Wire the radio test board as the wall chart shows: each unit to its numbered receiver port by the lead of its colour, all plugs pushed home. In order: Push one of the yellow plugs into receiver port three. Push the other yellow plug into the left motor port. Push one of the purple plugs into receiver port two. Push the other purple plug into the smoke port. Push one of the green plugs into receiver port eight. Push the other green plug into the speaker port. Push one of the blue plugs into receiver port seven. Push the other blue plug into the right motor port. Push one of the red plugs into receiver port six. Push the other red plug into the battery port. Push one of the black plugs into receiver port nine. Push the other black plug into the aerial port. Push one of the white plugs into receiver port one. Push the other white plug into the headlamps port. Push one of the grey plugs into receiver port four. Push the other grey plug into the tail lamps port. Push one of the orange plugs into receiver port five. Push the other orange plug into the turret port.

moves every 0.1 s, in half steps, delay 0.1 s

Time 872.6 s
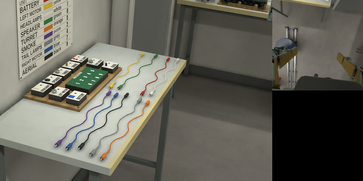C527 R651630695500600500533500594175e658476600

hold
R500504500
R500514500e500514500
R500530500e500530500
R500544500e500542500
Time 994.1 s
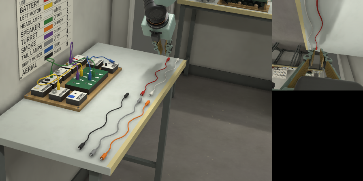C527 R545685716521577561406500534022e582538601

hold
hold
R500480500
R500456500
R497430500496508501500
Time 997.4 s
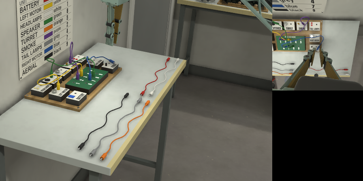C527 R488669694496600502548500588022e569559607

R506526500499538496500
R506538503497540494500
R504546502496536496500
R501554501497522497500
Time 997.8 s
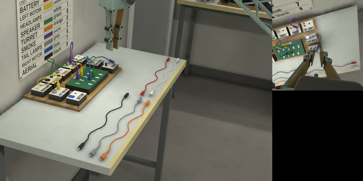C527 R489676694500600501570500571022e567564609

R500556500499508499500
R500552500500502500500
R500540500
R501524499
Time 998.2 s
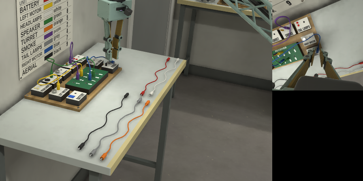C527 R489686694500600500573500568022e566570611

R500518500500500500477
R500510500
hold
hold
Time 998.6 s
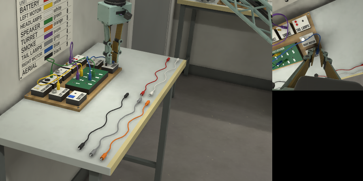C527 R489689694500600500573500568018e565571611

hold
hold
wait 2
R500488500500498500500
R501474501500494500500
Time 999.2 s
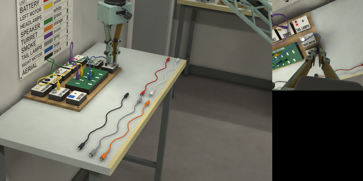C527 R489688694500600500573500568010e566570611

R507460505500482500500
R512456511500468500500
R520460519500448500500
R529468525500432500500
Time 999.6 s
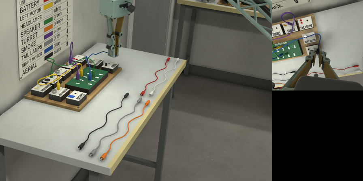C527 R491680696500600500555500584010e568566611

R535486527499426499500
R540498526499424499500
R540508526500424500500
R543516523500424500500
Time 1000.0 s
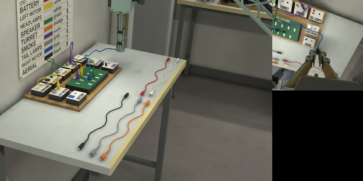C527 R499678702500600500501500600010e573565614

R543524520500426500500
R544534519501424499500
R545542516501424499500
R539548513501428499500
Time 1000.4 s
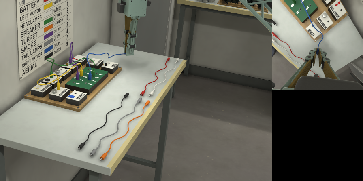C527 R508684705500600500454500589010e576564616

R531550510500440500500
R524548505500456500500
R513540502501474501500
R504530502503488500500
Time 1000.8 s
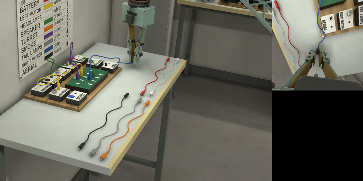C527 R514695707500600500422500563010e579566620

R500518500501496499500
R500510500
R500504500
R500500500501498501512
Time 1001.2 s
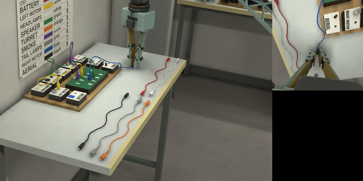C527 R514698707501600500421500561010e578568620

R500500500
hold
hold
hold
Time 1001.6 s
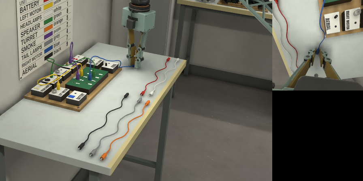C527 R514698707500600501420500560022e579567620

hold
hold
hold
hold
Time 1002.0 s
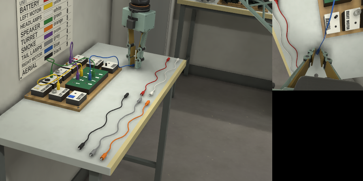C527 R514698707500600501420500560022e579567620

hold
hold
hold
R499496499507502493500
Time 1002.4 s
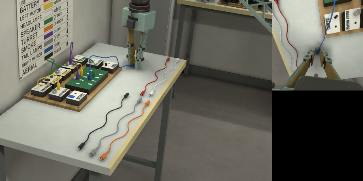C527 R514698707500600501420500560022e579567620

R497492497515506487500
R495490494524508478500
R497494497531510472500
R495496494536510468500
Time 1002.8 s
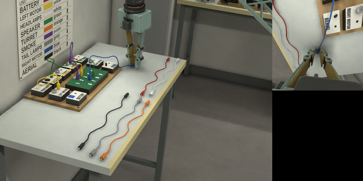C527 R514697707513598514424501565022e572564613

R495496494536508468500
R492498494537508466500
R492500494537508466500
R490502495536508465500
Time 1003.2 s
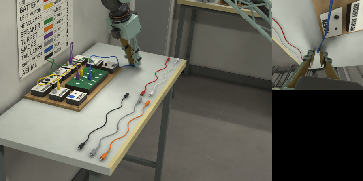C527 R512696705534587535428500570022e559568603

R493502495536508465500
R493506495533504468500
R493506495528502472500
R494506497522500477500
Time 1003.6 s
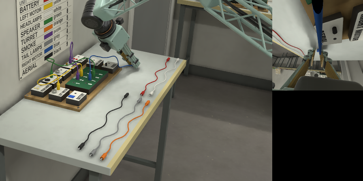C527 R511697704552570550431500572022e548580598

R494510497515500484477
R499506499509500492500
hold
hold
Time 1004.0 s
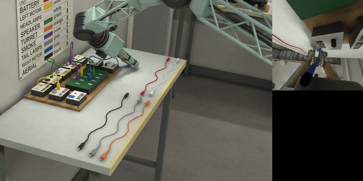C527 R511698704557562554431500572011e544586596

hold
R499502501500500500500
hold
hold
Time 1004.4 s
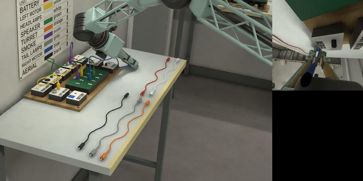C527 R511698704557562554431500572010e544586596

R500480500
R497454500
R492420497
R482404495496500504500
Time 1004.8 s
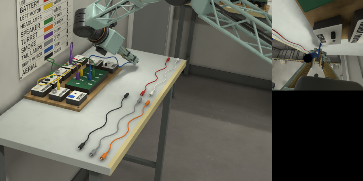C527 R510689704556562555431500572010e545581594

R462390491485504513500
R442394490472506528500
R434416490460508542500
R432442494454508550500
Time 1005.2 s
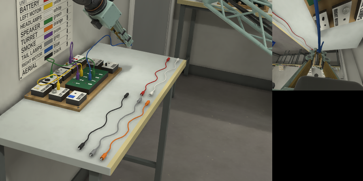C527 R499667701546579541433500574010e550572595

R432468497451506556500
R435484497449506560500
R439494498450508561500
R442500499449508563500
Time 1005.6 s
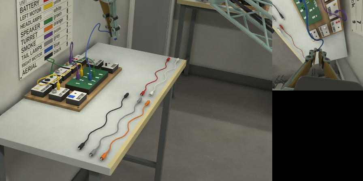C527 R486662700513599509437501577010e559578609

R442512499449508565500
R448526499452506566500
R457546501456506559500
R470560503464506549500
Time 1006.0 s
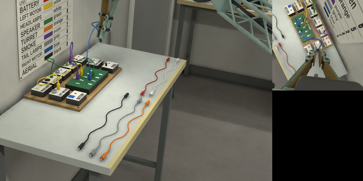C527 R476665699478596482439501580010e567586621

R486564505479506533500
R497554506491504517500
R500536503
R500524503
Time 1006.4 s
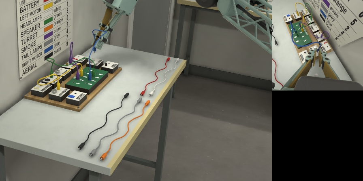C527 R473678700459586470441501581010e576593629

hold
R500504500
hold
hold
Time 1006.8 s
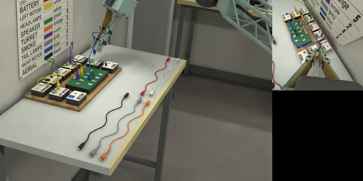C527 R473679699460587470442501581010e575592629

hold
R501508501
R501516501501500501500
R500520500
R500518500
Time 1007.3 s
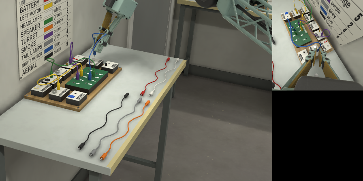C527 R473681700459586471442500581010e575592629

R500518500
R500516500
R500512500
R500514500
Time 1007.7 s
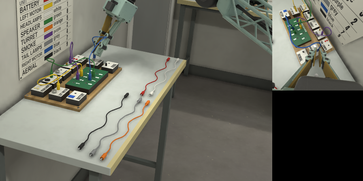C527 R473684700459587471442500581010e575593629

R500516500
R500520500
R500522500
R500522500
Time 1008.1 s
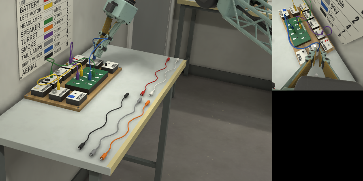C527 R473686700459586471442500581010e576594630

R500522500
R501512499
R501506499
R501498499
